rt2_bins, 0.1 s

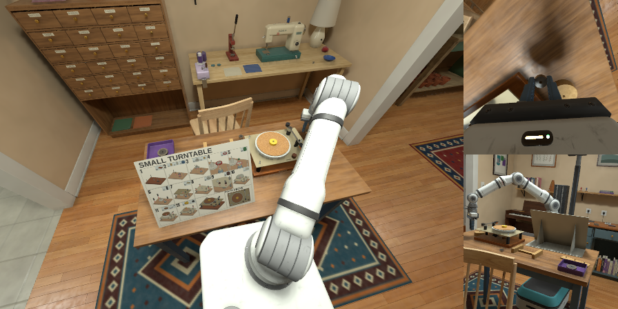R 615 -405 880, 1 -1 -100, -46 -89 0, 24. Base. Head -11 51. Camera -2 136 1546, 61 -11 -78, -18 -98 0

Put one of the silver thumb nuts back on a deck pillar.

0 123 133 134 128 128 173 255 128 128 128 128 128
